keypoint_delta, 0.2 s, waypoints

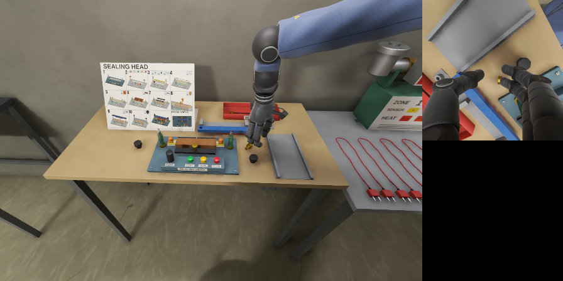R 199 501 543, 12 99 2, -68 10 -73, 34, tips 0 -29 176, 15 28 178, -15 27 178. Base. Head -4 43. Camera 572, 0 69 72, 100 0 0

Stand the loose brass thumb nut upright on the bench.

R489498504501503475485500513t500500501i500500500m500501500 B500500500
